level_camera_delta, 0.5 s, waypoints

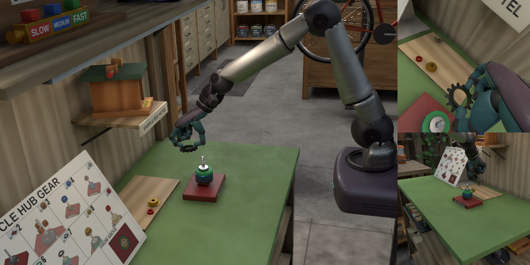R -73 620 1285, -1 99 -16, -100 -1 4, 21, tips 16 22 106, 17 71 108, 6 44 68, -10 41 60, -22 40 55. Base. Camera 770, -3 40 91, 100 7 0

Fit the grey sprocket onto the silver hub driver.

R542519490500500499485t500502499i501496498m500500499r500501499l501501499 B500500500
